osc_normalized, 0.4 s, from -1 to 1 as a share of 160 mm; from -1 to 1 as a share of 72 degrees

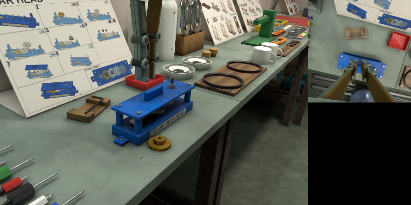R 840 299 129, 0 0 -100, 12 -99 0, 14. Base. Camera 464 774 331, 53 -73 -42, -80 -60 4

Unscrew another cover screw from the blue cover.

[-0.005, 0.178, 0.003, -0.004, 0.002, -0.452, 0.84, 0.000, 0.000, 0.000]
